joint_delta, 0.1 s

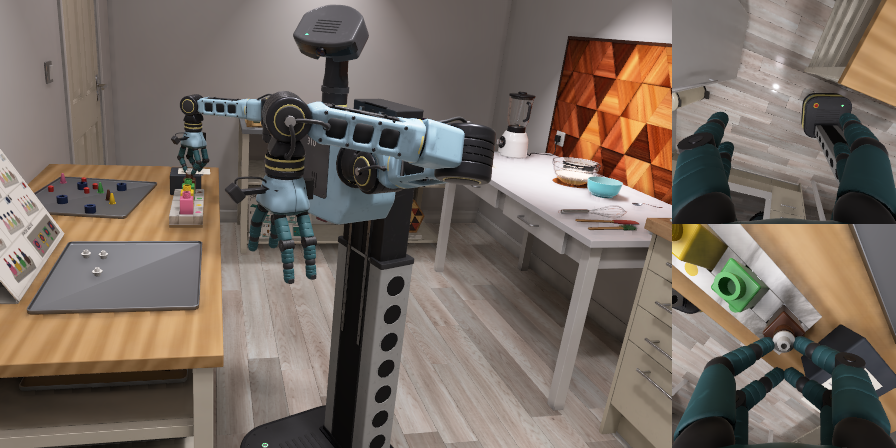R joints 92 119 -94 72 89 -88 18, 152 -731 958, 0 0 -100, 43 -90 0, 17, tips 18 -17 130, 19 17 131, -19 7 127, -19 -7 127. L joints 1 108 14 106 112 -99 110, 388 418 1124, 0 0 -100, 0 -100 0, 112, tips 19 66 131, 19 -66 131, -19 -66 131, -19 66 131. Torso joints 708. Base. Camera 772 1170 1482, -51 -79 -33, -85 52 7

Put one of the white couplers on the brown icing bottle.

R501499493498502506499485t500507498i500488496m500499499r500502499
